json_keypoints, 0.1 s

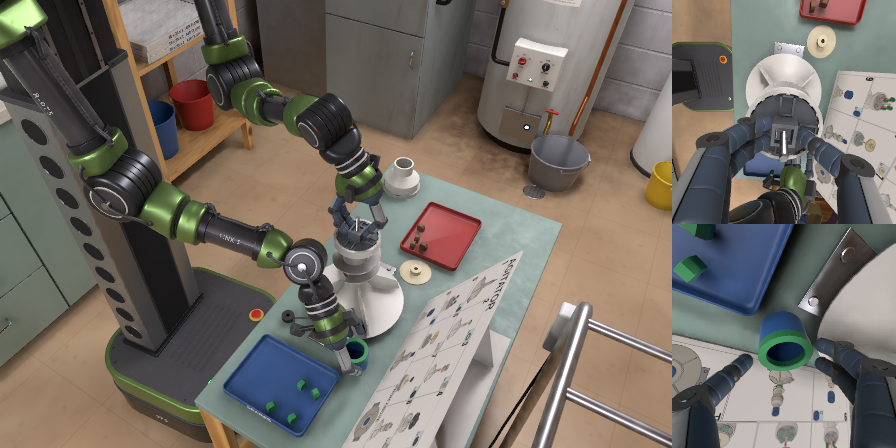R 618 -159 800, 33 24 -92, -45 89 7, 67, tips 0 -43 145, 12 42 146, -12 41 147. L 557 -12 983, 0 0 -100, 100 -9 0, 24, tips 0 21 146, 12 -20 147, -12 -20 147. Base. Camera 814 -681 1722, -29 64 -71, 91 41 0
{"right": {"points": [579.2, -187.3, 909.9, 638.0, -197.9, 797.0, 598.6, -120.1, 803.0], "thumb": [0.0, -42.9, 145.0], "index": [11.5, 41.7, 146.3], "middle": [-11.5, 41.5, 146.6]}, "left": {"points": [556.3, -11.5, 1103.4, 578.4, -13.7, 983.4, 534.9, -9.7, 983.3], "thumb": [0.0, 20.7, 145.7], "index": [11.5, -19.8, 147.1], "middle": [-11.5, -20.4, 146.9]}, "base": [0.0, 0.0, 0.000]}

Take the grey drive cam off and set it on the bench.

{"right": {"points": [575.5, -190.7, 906.8, 638.5, -199.0, 795.9, 601.2, -119.4, 803.9], "thumb": [0.0, -42.8, 145.0], "index": [11.5, 42.9, 146.4], "middle": [-11.5, 41.8, 146.6]}, "left": {"points": [556.8, -11.4, 1103.2, 570.3, -12.8, 983.2, 544.1, -10.4, 983.2], "thumb": [0.0, -0.3, 135.7], "index": [11.5, -1.8, 140.1], "middle": [-11.5, -4.4, 140.9]}, "base": [0.2, 0.0, 0.000]}
